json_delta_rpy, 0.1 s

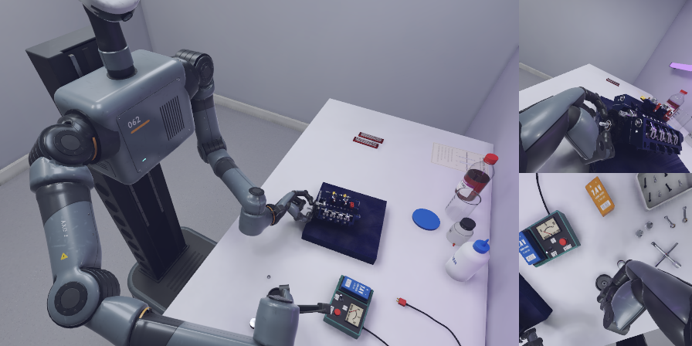R 561 -119 104, -39 82 -42, 17 -38 -91, 0, tips 24 43 81, 23 47 124, 6 44 75, -13 40 67. L 518 182 59, 81 39 -44, 42 -91 -4, 12, tips 16 -27 108, 26 -65 110, 6 -45 63, -14 -43 56. Camera 672 -424 832, -35 61 -71, 87 50 0

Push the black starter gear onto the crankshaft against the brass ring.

{"right": {"position": {"x": 0.0, "y": -0.1, "z": 0.0}}, "left": {"position": {"x": -0.3, "y": -0.1, "z": -0.4}, "rotation": {"roll": 0.0, "pitch": -0.1, "yaw": -0.1}, "grip": 0.00}}
